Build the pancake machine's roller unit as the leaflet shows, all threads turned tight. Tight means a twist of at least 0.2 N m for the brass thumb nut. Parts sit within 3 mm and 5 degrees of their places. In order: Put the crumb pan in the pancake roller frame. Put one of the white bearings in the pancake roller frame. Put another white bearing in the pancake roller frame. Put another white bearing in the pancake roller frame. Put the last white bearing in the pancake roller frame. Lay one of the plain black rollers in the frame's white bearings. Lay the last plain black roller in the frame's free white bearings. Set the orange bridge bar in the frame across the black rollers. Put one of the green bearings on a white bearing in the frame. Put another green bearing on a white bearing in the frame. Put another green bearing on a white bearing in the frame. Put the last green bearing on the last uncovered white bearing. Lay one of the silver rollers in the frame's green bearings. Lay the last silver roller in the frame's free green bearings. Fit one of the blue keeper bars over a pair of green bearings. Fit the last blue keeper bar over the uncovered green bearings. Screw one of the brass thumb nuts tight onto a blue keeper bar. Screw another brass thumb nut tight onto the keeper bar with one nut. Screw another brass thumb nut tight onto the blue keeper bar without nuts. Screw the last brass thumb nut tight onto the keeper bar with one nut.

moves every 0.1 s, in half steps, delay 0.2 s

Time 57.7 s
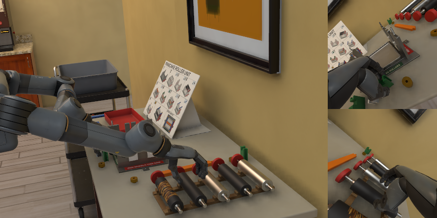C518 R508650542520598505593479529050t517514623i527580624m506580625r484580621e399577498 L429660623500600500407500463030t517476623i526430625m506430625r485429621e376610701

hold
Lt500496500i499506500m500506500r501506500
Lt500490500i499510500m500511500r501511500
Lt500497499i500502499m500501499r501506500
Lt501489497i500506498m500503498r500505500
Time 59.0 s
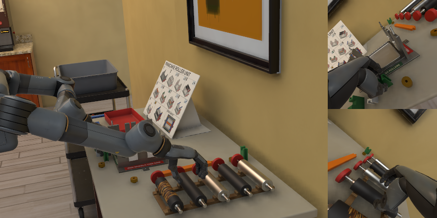C518 R508650542520598505593479530050t517514623i527580624m506580625r484580621e399577498 L429660623500600500407500463012t517465622i525438624m506436624r486440621e376611701

L507494481t503481493i499514496e514492485
L511496472t503480493r500501500
L513500471
L510504478
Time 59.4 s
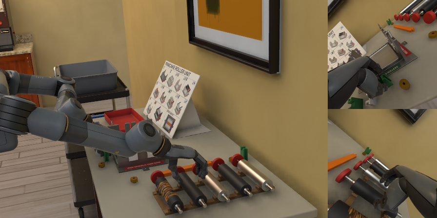C518 R508650542520598505593479530050t517514623i527580624m506580625r484580621e399577498 L430659620500600500407500463012t517466622i525439624m506437624r486442621e378610699

L504504487
L501502496
hold
hold
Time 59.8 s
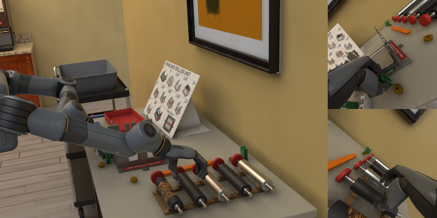C518 R508650542520598505593479529050t517514623i527580624m506580625r484580621e399577498 L432660616500600500407500463011t517466622i525438625m506437625r486442621e380610694

hold
Lt502490497i499507498m500504499
L498498500t501500500i500501500m500501500
Lt500501500i500499500m500499500r500499500
L500496500t500501500i500498500m500498500r500498500
L500486500t500501500i500498500m500497500r500497500
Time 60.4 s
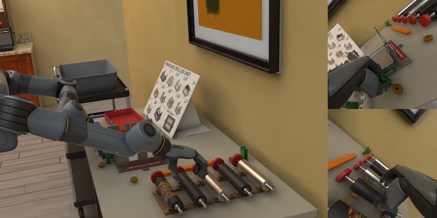C518 R508650542520598505593479529050t517514623i527580624m506580625r484580621e399577498 L432660616500600500407500463013t517467623i525438625m506437625r486442621e380610694

L500470500t500502500i500497500m500497500r500496500
L500444502500504500500t500507500i501494500m500495500r499490500
L499428504500510500500r499490500e502464514
L494440513500532500500t500505501
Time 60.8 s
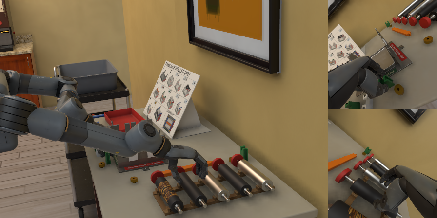C518 R508650542520598505593479529050t517514623i527580624m506580625r484580621e399577498 L432656616500600500407500463018t517469623i525435625m506433625r486439621e381609694

L487466521500556500500t500503501
L484488527500566500500
L485500529500568500500
L486504527498568500500
